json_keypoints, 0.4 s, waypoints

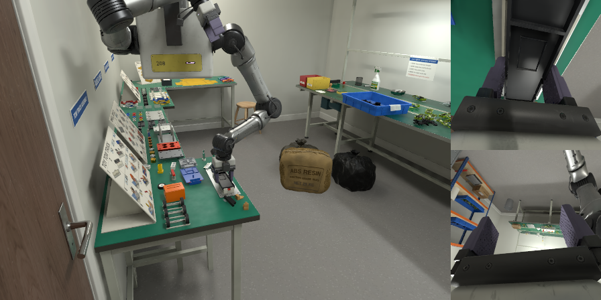R 207 166 647, 16 43 -89, -95 -16 -25, 94. L 189 186 37, -1 -1 -100, -25 97 -1, 55. Base. Camera 1332 155 674, -92 3 -40, 4 100 -1
{"right": {"points": [187.6, 114.4, 753.3, 261.1, 175.0, 660.7, 152.3, 156.4, 632.3]}, "left": {"points": [190.1, 186.8, 157.0, 180.1, 222.5, 36.8, 198.9, 149.4, 37.2]}, "base": [0.0, 0.0, 0.000]}

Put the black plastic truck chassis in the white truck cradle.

{"left": {"points": [190.2, 186.8, 158.6, 178.2, 229.7, 38.4, 200.7, 142.1, 38.9]}, "base": [-0.2, -0.1, 0.000]}
